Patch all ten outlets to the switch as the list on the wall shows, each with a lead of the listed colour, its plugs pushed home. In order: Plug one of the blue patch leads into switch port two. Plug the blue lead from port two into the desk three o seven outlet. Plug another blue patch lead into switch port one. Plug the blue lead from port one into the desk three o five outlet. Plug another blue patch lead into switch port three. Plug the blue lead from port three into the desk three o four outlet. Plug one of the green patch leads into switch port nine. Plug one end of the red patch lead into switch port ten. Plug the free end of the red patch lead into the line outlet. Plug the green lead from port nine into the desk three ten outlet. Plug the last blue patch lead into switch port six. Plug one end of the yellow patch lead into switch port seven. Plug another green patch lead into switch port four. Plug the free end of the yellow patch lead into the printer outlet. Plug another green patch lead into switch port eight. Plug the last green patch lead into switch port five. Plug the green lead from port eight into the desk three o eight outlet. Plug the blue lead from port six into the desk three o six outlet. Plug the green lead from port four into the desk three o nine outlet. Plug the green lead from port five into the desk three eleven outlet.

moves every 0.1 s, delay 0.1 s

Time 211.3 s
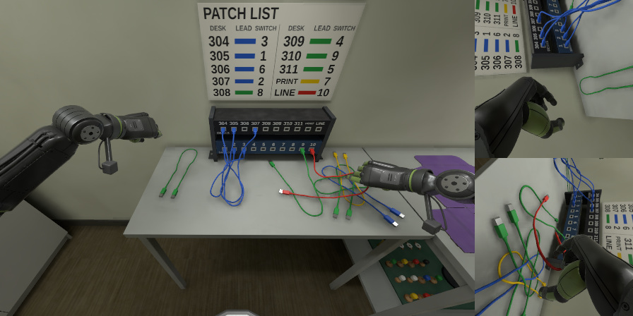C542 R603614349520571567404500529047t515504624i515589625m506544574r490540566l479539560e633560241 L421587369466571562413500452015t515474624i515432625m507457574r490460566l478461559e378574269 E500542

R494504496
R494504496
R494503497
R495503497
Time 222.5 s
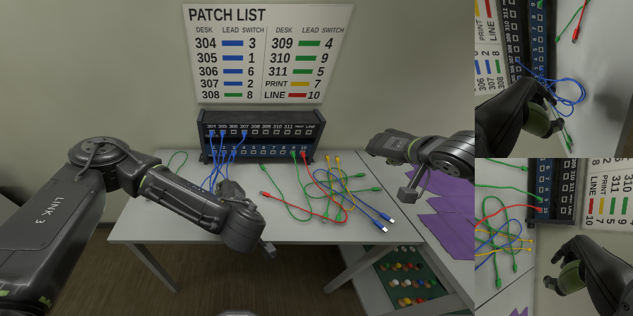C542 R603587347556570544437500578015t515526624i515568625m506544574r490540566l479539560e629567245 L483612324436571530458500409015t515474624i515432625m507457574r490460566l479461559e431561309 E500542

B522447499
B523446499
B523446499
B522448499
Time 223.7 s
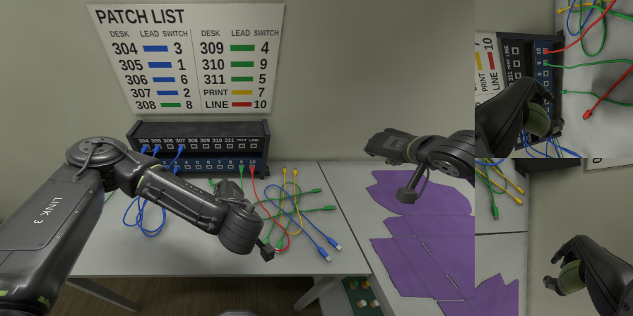C542 R602587347556570544437500578015t515526624i515568625m506544574r490540566l479539560e632567246 L482612324436571530458500409015t515474624i515432625m507457574r490460566l479461559e432561309 E500542

hold
hold
hold
hold
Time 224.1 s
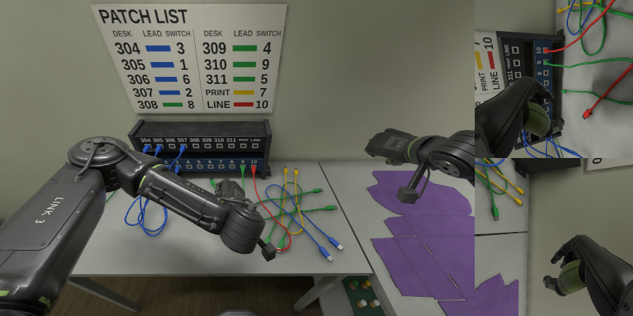C542 R603587347555571544437500578015t515526624i515568625m506544574r490540566l479539560e631567246 L483613324436571530458500409015t515474624i515432625m507457574r490460566l479461559e433561310 E500542

hold
R498498499 L489512502e493500499
L482525505e489500498
L482528505500499499500e490502498
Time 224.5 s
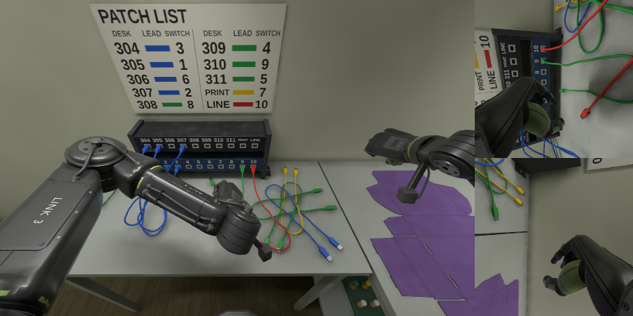C542 R603587347555571544437500578015t515526624i515568625m506544574r490540566l479539560e631567246 L479618326435570530458500409015t515474624i515432625m507457574r490460566l479461559e430561309 E500542

L486526504
L489525504
L491522503
L494513501
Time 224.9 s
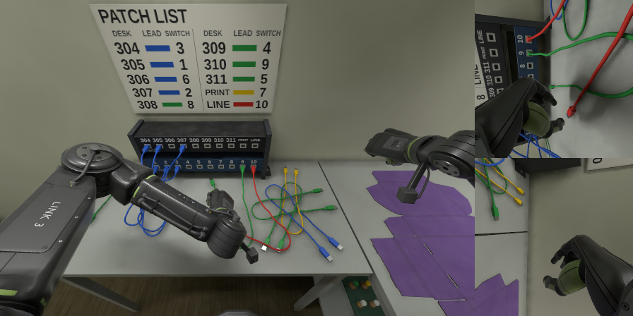C542 R603587347555571544437500578015t515526624i515568625m506544574r490540566l479539560e632567246 L474630328436571529459500409015t515474624i515432625m507457574r490460566l479461559e427565308 E500542

hold
hold
hold
L498504499500501500500
L497509499
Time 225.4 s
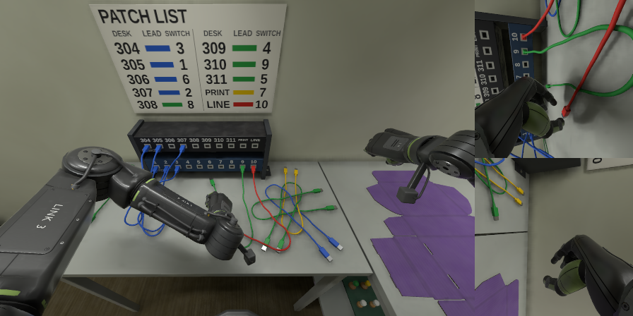C542 R603587347555571544437500578015t515526624i515568625m506544574r490540566l479539560e632567246 L474631328436571530458500409015t515474624i515432625m507457574r490460566l479461559e426566308 E500542

L497511499500502500500
L497510499
L498506499
hold
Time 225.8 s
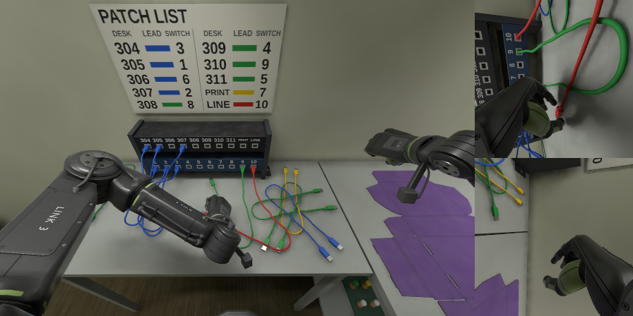C542 R603587347555571544437500578015t515526624i515568625m506544574r490540566l479539560e632567246 L473636328436571531457500410015t515474624i515432625m507457574r490460566l479461559e425569307 E500542

hold
L499499500t501494499i500505499
Lt501490498i501509498m500500497r500500497l501500497
hold
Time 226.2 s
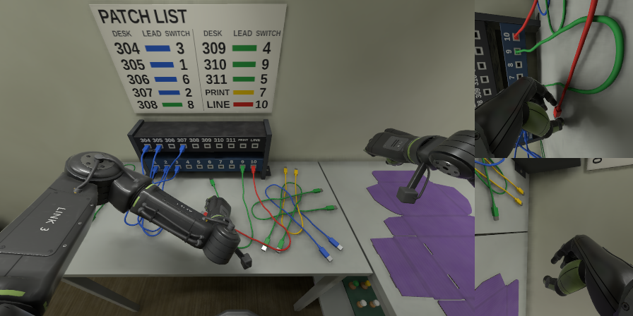C542 R603587347555571544437500578015t515526624i515568625m506544574r490540566l479539560e632567246 L473636328436571531456500410009t515470623i516436624m507457573r490460565l479461559e425569307 E500542

L499499499t501492498i501507498m500500497r500500497
Lt500497500i500502500m500500497r500500497l501499497
Li500502500m500500497r500500497
Lt500497500i500503500m500500497
